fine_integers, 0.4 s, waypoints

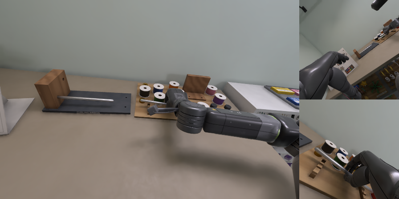R 594 -323 840, 49 -21 -85, 79 -31 53, 7, tips 15 35 124, 21 58 125, 4 58 125, -13 56 122, -28 55 109. L 200 330 1067, 45 -21 -87, -79 37 -50, 96, tips 15 12 123, 21 -106 124, 4 -106 125, -13 -107 122, -28 -104 102. Base. Head -24 20. Camera 238 -38 1173, 71 -39 -59, -39 -91 13
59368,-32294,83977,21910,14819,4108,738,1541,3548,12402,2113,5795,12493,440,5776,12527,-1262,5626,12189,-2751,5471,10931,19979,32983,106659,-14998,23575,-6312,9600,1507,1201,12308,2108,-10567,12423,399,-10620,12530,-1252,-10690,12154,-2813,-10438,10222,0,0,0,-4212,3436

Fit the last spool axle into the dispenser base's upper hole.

60544,-29534,86977,21910,14881,4273,0,1567,4576,12076,2048,5196,12305,368,5600,12426,-1266,5466,12151,-2742,5550,10932,20025,33089,106608,-14994,23570,-6318,9600,1507,1200,12308,2107,-10566,12423,399,-10620,12530,-1252,-10690,12154,-2813,-10438,10222,11,2,3,-4206,3438
